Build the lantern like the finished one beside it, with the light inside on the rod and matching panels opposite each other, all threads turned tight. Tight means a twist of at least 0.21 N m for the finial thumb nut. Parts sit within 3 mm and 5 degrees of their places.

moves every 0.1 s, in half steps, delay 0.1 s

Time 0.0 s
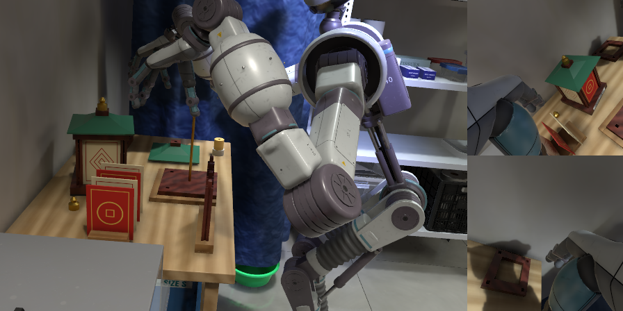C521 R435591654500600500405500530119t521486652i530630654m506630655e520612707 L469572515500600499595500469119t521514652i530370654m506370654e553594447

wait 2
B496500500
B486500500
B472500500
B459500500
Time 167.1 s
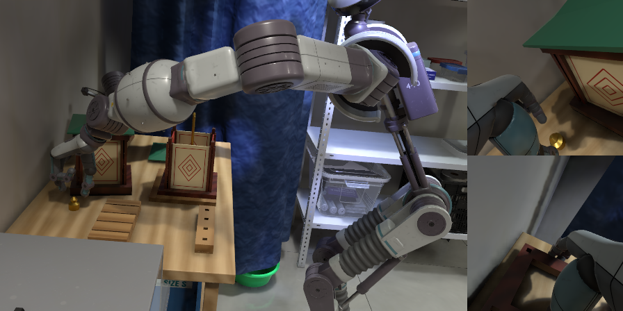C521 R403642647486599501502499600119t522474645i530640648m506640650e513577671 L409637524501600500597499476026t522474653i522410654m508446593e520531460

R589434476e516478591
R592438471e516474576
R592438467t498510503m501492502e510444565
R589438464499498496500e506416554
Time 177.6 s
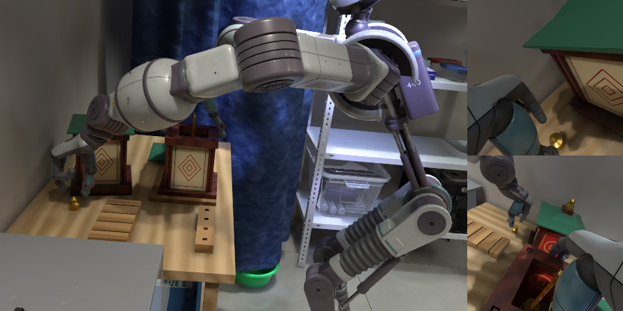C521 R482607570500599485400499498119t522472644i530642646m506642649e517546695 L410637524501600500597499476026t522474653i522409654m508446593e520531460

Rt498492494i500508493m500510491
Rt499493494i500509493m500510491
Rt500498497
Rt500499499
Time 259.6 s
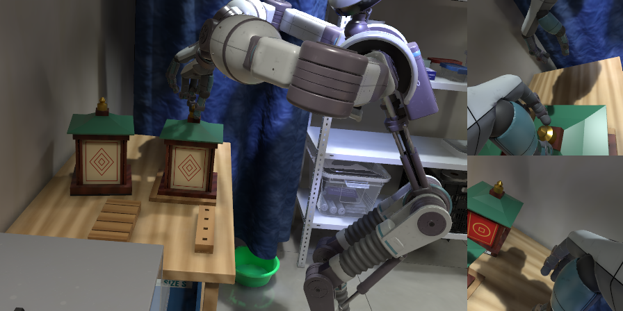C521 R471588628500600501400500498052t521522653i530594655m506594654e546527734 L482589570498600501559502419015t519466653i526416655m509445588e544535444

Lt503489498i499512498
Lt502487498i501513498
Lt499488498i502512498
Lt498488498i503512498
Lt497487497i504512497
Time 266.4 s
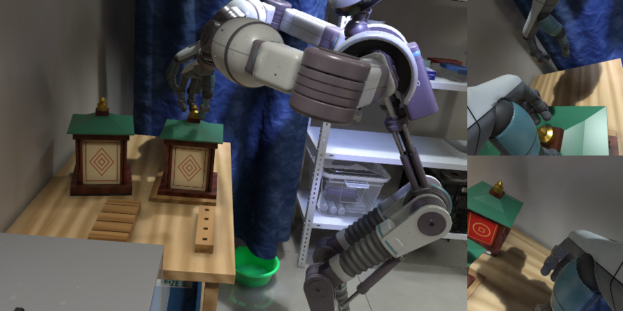C521 R471588628500600501400500498052t521522653i530594655m506594654e546527734 L482589570497600503559504419048t522477653i533412655m509406654e545538443

Lt500496500i500505500m500505500
Li500505500m500505500
Lt500496500i500505500m500505500
Lt500496500i500505500m500504500
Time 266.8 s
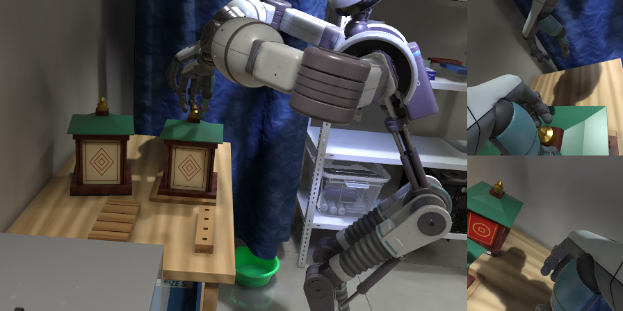C521 R471588628500600501400500498052t521522653i530594655m506594654e546527734 L482589570497600503559504419037t522473653i533418655m509413654e545538443

Lt499496500i500505500m500505500
Lt499496500i500505500m500504500
Lt500496500i500505500m501504500
Lt500496500i500502500m501504500
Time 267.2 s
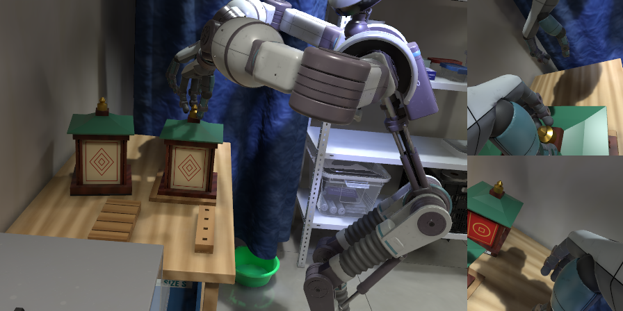C521 R471588628500600501400500498052t521522653i530594655m506594654e546527734 L482589570497600503559504419027t521468653i534423655m509418654e545538443

Lt500496500i500500499m500505500
Lt500496500m500505500
Lt500496500m500505500
Lt500495500i500499500m500505500
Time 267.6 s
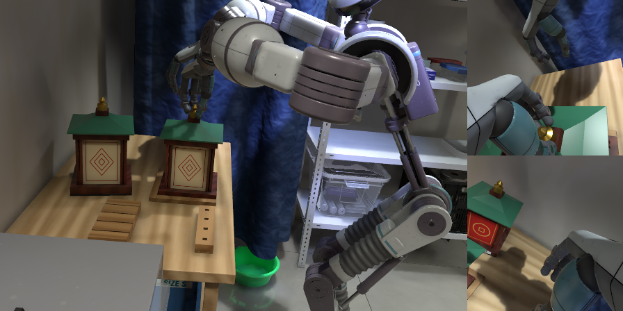C521 R471588628500600501400500498052t521522653i530594655m506594654e546527734 L482589570497600503559504419022t521464653i534422654m509423655e545538443

Lt500494499i499503500m500503499
Lt502480494i498510497m499509495
Lt503468488i498515495m499515492
Lt504465486i498516494m499516492
Lt504465486i498517494m499517492
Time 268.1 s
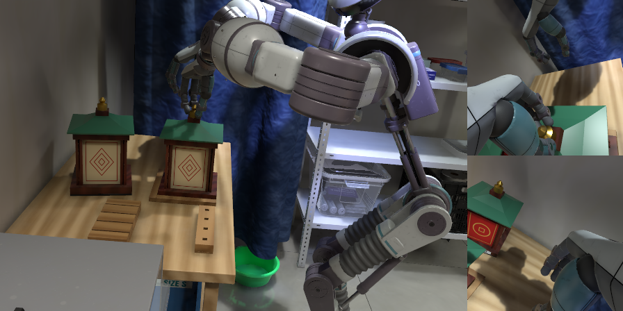C521 R471588628500600501400500498052t521522653i530594655m506594654e546527734 L482589570497600503559504420017t522461653i534424654m509424654e545538443

hold
Lt503466486
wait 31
L500498502500510500500
L500498500500520500500
L500498500502524500500
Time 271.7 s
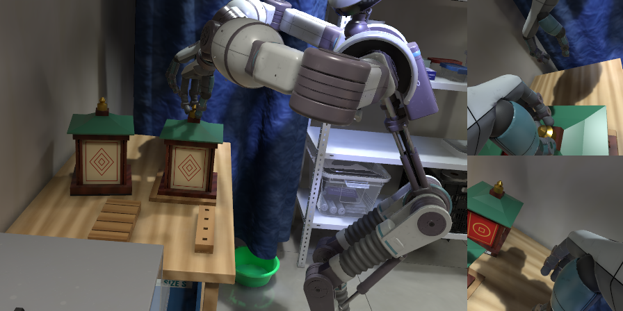C521 R471588628500600501400500498052t521522653i530594655m506594654e546527734 L482589570497600503556504417017t523461653i535424654m509424654e545538443

L502498502500524500500
L502498502500526500500t500466486i496518494m499516493
L500498502500526500500
L502498502500526500500
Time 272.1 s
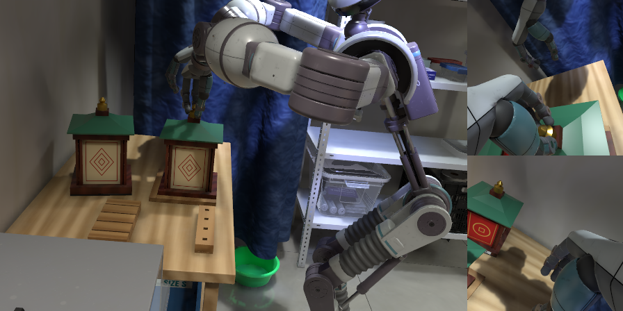C521 R471588628500600501400500498052t521522653i530594655m506594654e546527734 L482589570498600504541504409017t525461653i534423654m509425654e545537443

L502498502500526500500
L502498502500526500500
L502498502500526500500
L502498502500526500500t498467486i497519493
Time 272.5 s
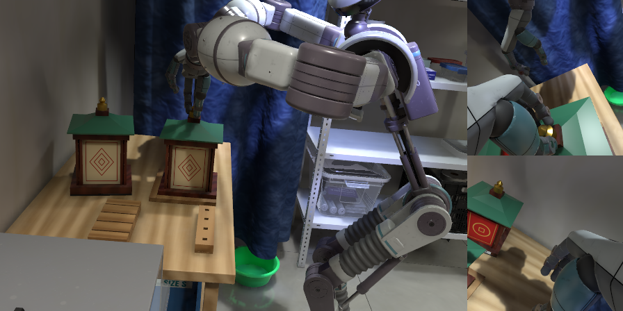C521 R471588628500600501400500498052t521522653i530594655m506594654e546527734 L482589570498600504525504403017t525461653i534423655m509425654e543535444

L502498502500524498500
L502498502500520498500
L504498501500514500500t496467486m499515493
L504498501500510500500
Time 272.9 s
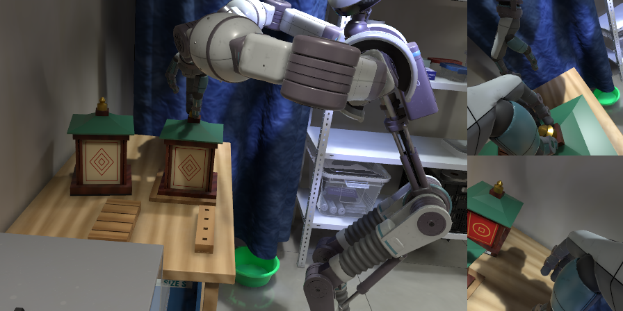C521 R471588628500600501400500498052t521522653i530594655m506594654e546527734 L482589570499600504510504401016t526461653i534423655m509426654e541533446

L504498501500510500500
L502498500500498500500
hold
Lt494467487
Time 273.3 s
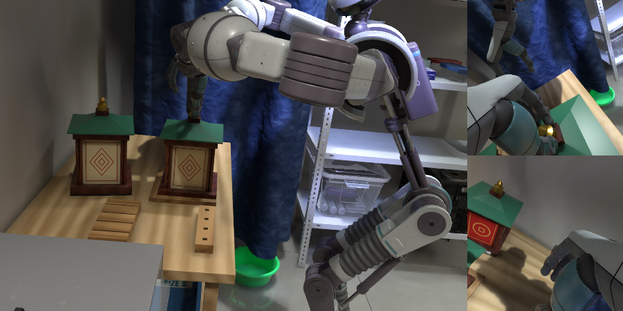C521 R471588628500600501400500498052t521522653i530594655m506594654e546527734 L482589570499600504509504401016t525461653i534423655m508426654e541533446

hold
hold
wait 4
L502498502500508500500t495467487
L505496503500516498500
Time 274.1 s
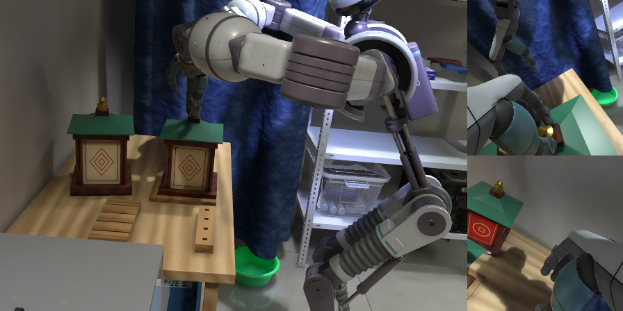C521 R471588628500600501400500498052t521522653i530594655m506594654e546527734 L482589570499600504508504400016t523461653i534423655m508426654e541533446

L505496503500520498500
L505496503502520500500
L504496501500520500500t494467486m500513494
L504496501500518500500
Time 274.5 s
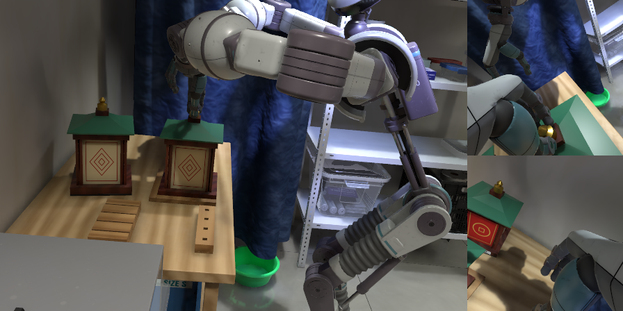C521 R470588628500600501400500498052t521522653i530594655m506594654e546527734 L482589570500600505498505400016t523461653i534423655m508426654e538530447

L502496502500514500500
hold
hold
hold
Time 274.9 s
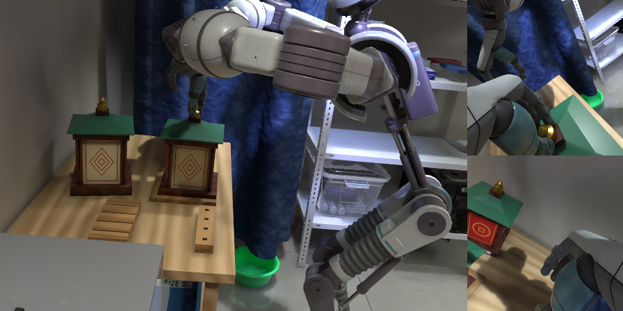C521 R471588628500600501400500498052t521522653i530594655m506594654e546527734 L482589570500600505491505401016t519461652i534423655m508426654e537530448

hold
Lt499468487
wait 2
Lt499482494i498511496m500507497
Lt500498500i500501500m500501500
Lt500501500i500499500m500499500
hold
Lt500500499m500499499
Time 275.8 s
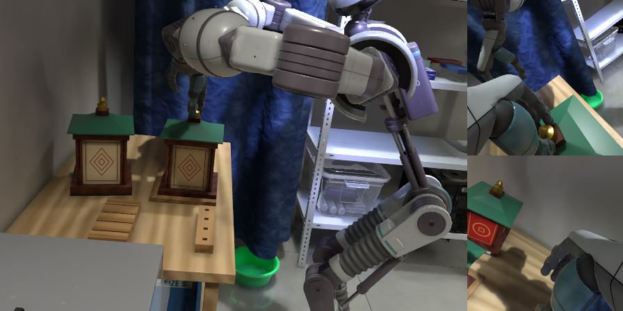C521 R471588628500600501400500498052t521522653i530594655m506594654e546527734 L482589570500600505490505401021t519464653i534421655m508424654e537529448

Li500499500m500499500
Lt500503500i500495500m500496500
Lt501507500i500492500m500490500
Lt502511500i500490499m501485499
Lt502511501i500490500m501487500
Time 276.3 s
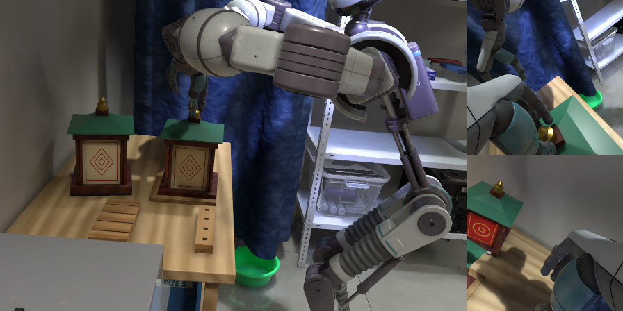C521 R471588628500600501400500498052t521522653i530594655m506594654e546527734 L483588570500600505490505401032t520469653i534415655m508417654e537529448

hold
Lt500503500i500497500
hold
hold
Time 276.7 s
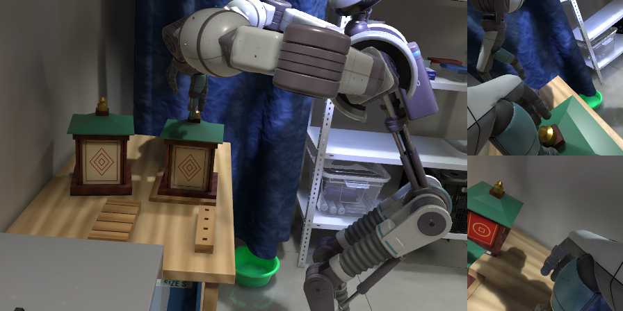C521 R471588628500600501400500498052t521522653i530594655m506594654e546527734 L483589570500600505490505401050t521477653i534407654m509406654e537529448

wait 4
L500492500500496498500t500503500i500497500m500497500
L500474498498488498500t500505500i500495500m500495500
L499456494498478500500
L500448488500470500500
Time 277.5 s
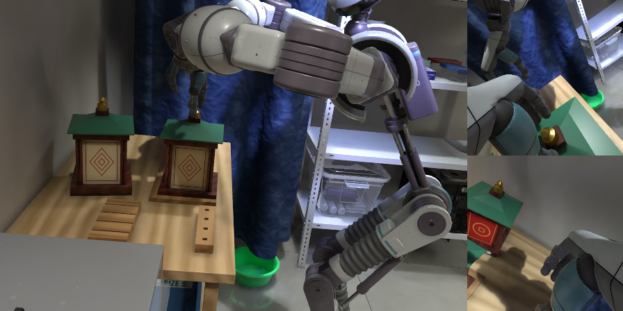C521 R471588628500600501400500498052t521522653i530594655m506594654e546527734 L482584570500600504498504400058t521481653i534403654m509402654e539529447

L498452480500464500500
L496458468500460498500
L493468461500460498500
L492480453500460500500
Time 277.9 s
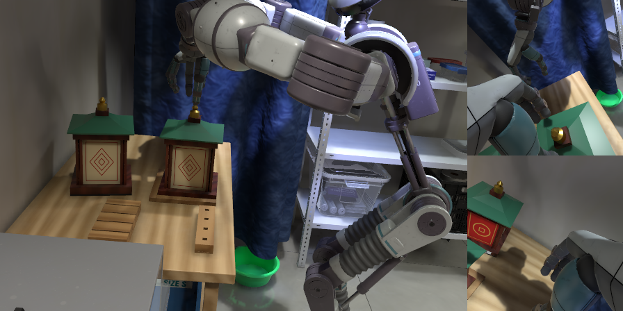C521 R471588628500600501400500498052t521522653i530594655m506594654e546527734 L482575564500600504525504403060t521482653i534402654m509401654e546536442

L493492448498460500500
L492502446498460498500
L493506448498462498500
L491510449498462498500
